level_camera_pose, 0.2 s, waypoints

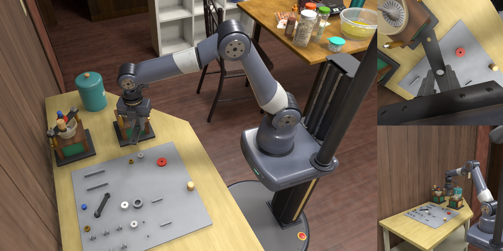R -194 789 775, -1 100 0, 99 1 -10, 27. Base. Camera 977, 0 71 70, 100 1 0
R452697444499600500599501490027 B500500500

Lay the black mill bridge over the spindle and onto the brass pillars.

R447692457499600500598501479001
